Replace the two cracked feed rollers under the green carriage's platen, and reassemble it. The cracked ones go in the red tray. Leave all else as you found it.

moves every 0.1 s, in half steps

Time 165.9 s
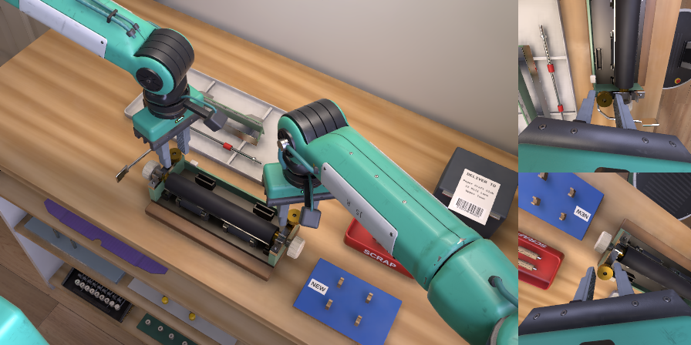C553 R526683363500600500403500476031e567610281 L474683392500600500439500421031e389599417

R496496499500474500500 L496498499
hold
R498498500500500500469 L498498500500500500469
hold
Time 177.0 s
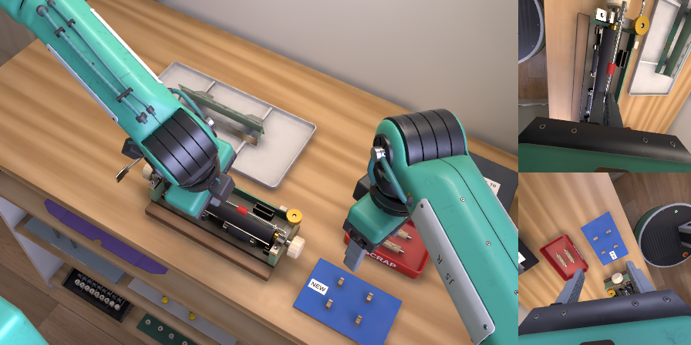C553 R548657337500600500426500433070e566601245 L494677368517594530546466582005e414595404

L498518500503500504500
L498522500
L498518500
L498510498
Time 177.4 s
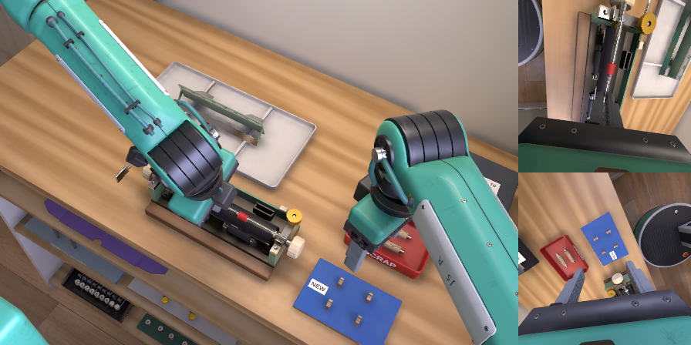C553 R548657336500600500426500433070e566601245 L494681368515594531547466582005e416597404

L501502496
L501500496498500498500
L498502498
L496504499499500496500
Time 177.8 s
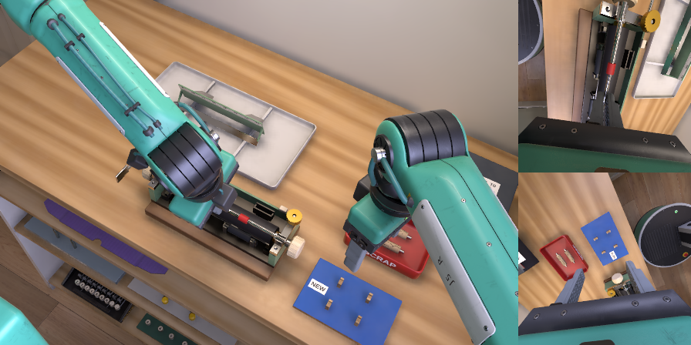C553 R548657336500600500426500433070e566601245 L494682367516594530546466582005e416598404

L496506499
L496506501
L496504499
hold
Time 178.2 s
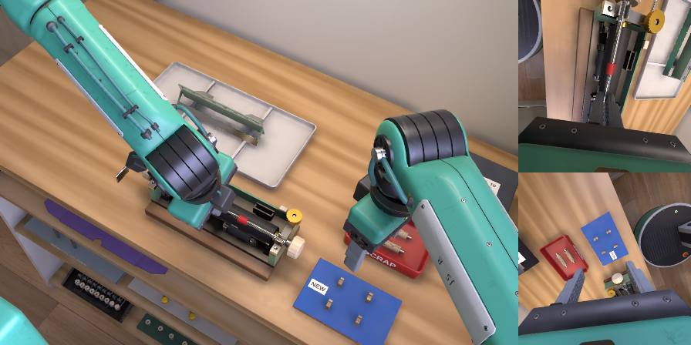C553 R548657337500600500426500433070e566601245 L494683367517594530546465582005e416599404

L498500500
hold
hold
L498500500500500500513
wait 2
